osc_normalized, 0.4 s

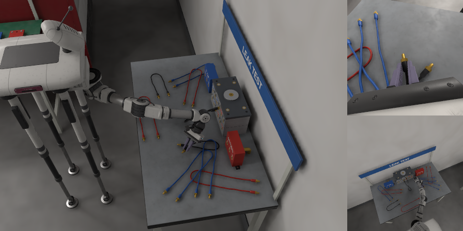R 741 -385 45, -51 -38 -77, -60 80 0, 14. Base. Camera 519 -1439 1621, 9 64 -76, 99 -16 -2

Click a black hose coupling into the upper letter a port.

[0.183, 0.014, 0.487, -0.073, 0.066, 0.511, 0.86, 0.000, 0.000, 0.000]
